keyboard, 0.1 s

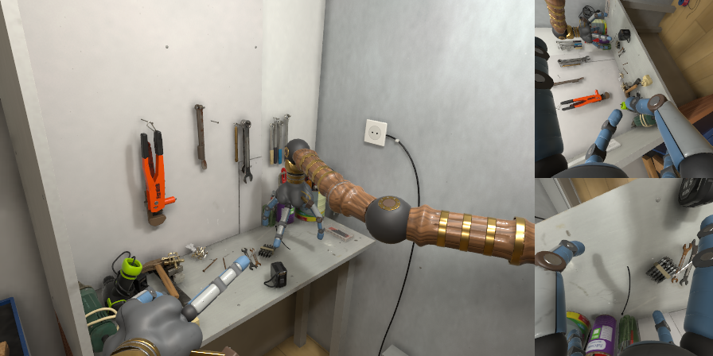R 100 615 1085, -1 100 0, -91 -1 41, 183, tips 0 -100 179, 146 0 157, 0 103 179, -146 0 158. L -147 443 475, 1 44 90, 64 69 -34, 15, tips 0 17 179, 146 0 157, 0 -17 179, -141 0 162. Camera 694, 1 37 93, 100 -2 0

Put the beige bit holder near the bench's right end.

R> a12 f3 s5 i1 x15 thumb 0 2 0 middle 0 -4 0
